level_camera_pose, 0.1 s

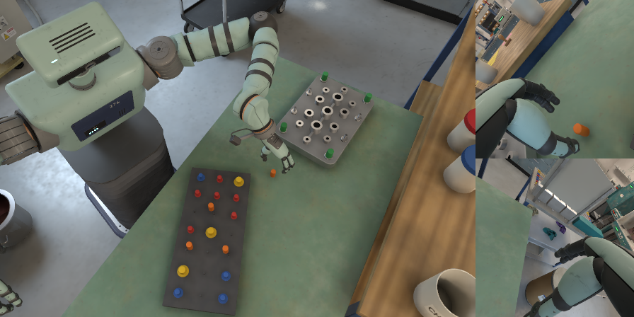R -374 573 114, 0 100 0, 51 0 -86, 81, tips 13 -10 103, 18 89 104, 3 90 105. L 114 835 479, 0 100 0, -85 0 52, 52, tips 13 -7 105, 20 -73 105, 5 -70 105. Base. Camera 908, 1 86 51, 100 -1 0
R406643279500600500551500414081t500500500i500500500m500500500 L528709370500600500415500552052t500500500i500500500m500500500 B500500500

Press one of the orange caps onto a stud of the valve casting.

L528711370500600500415500552031t500488500i500511500m500512500
